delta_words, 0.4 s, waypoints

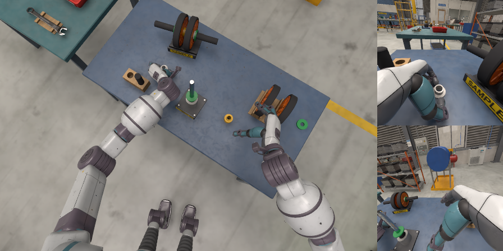R 218 845 179, -48 78 40, 64 0 77, 119, tips 21 -14 152, 30 130 154, 6 130 155. L -145 1149 529, 24 83 51, 90 2 -44, 27, tips 24 -25 133, 25 -91 135, 8 -54 93. Camera 1154, -1 98 18, 100 1 0

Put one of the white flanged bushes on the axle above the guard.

R right 0t500500500i500500500m500500500 L down 2 close 9t500494500i501509500m500500501
